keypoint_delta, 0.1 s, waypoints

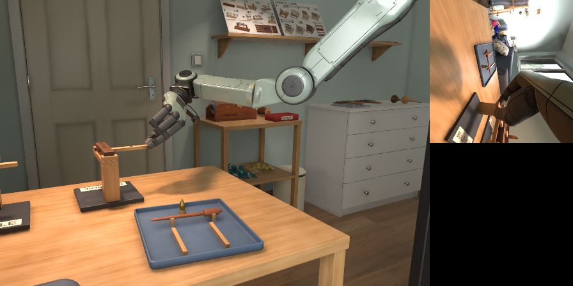R -172 190 909, -66 64 -40, 44 -12 -89, 1, tips 20 43 148, 22 72 149, 9 54 76, -14 51 67. Base. Camera 1124, 0 20 98, 100 0 0

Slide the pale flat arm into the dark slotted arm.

R477499489504502495500503503t502512496i502489496m500500501r500500500 B500500500
